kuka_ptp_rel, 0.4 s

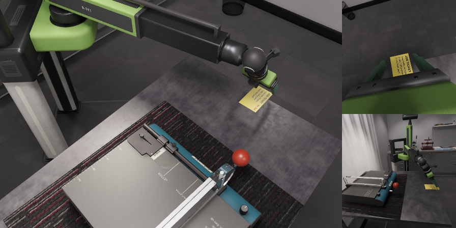R joints 33 275 33 -84 -81, 811 -336 53, 38 39 -84, 72 -70 0, 89. Torso joints 667. Camera 439 -1163 909, 2 63 -77, 100 -4 -1

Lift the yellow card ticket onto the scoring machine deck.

PTP_REL {A1 0.29, A2 -0.6, A3 3.91, A4 0.27, A5 -0.66}
